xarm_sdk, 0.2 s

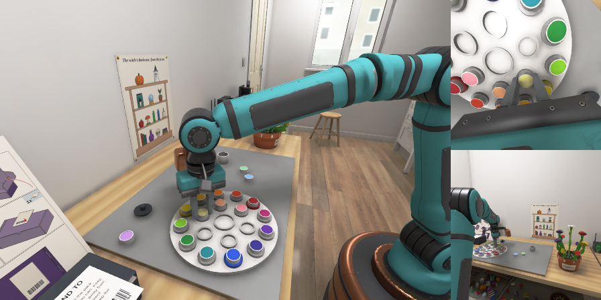R 682 478 41, 0 0 -100, 54 84 0, 28. Camera 414 820 417, 46 -78 -42, -86 -52 2
arm.set_servo_cartesian([681.8, 477.8, 40.9, -180.0, 0.0, 147.3])
arm.set_gripper_position(218)

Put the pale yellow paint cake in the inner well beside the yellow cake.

arm.set_servo_cartesian([681.9, 478.1, 39.6, -179.8, 0.0, 147.4])
arm.set_gripper_position(1)
